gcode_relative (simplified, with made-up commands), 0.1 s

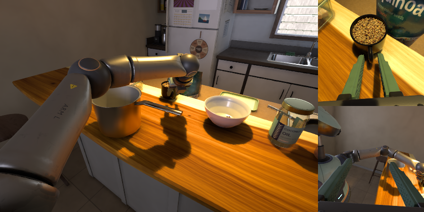R 322 -123 1440, -30 95 -8, 95 31 6, 80. L 671 369 1124, 47 47 -75, 71 -71 -1, 28. Camera 114 52 1447, 70 49 -52, 58 -82 0

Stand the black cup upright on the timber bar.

T2 G91 G1 X1.5 Y1.4 Z-5.2
